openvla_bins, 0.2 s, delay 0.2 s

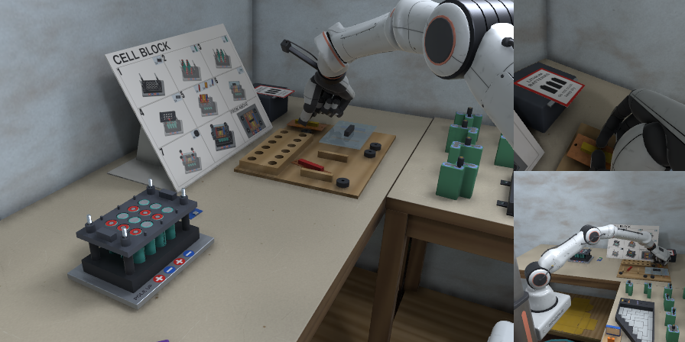R 131 -129 1279, -32 77 55, 45 -40 80, 0, tips 25 52 154, 26 80 157, 9 62 92, -14 59 81, -31 59 74. Base. Camera 469, 0 -90 -44

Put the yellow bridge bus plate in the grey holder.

113 129 99 128 128 128 0 128 128 128 128 128 128 128 128 128 128 129 127 128 128 128 128 128 128
